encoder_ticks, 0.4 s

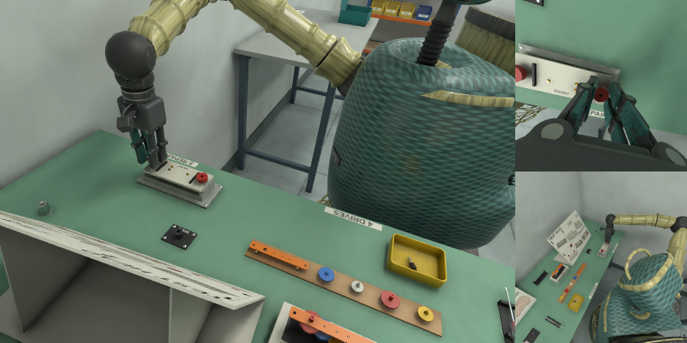R joints 121 23 71 102 117 79 14, 680 46 892, 0 0 -100, 85 -53 0, 22. Torso joints 408. Camera 514 632 1329, -11 -76 -64, -99 10 6
3425,2309,2852,3209,3375,2946,2202,22,408

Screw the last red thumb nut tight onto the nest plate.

3486,2284,2772,3210,3433,2887,2696,0,407
